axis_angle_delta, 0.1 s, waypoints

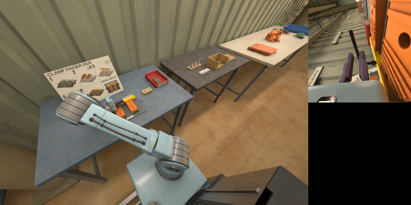R 538 71 85, 11 -99 1, -1 -1 -100, 14. Base. Camera 5 142 636, 55 -36 -76, -55 -84 0

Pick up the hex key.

position: 0.0 0.0 0.0; rotation: 0.81 0.15 -0.56 0.8; gripper: 1.6
base: 0.0 0.1 0.0
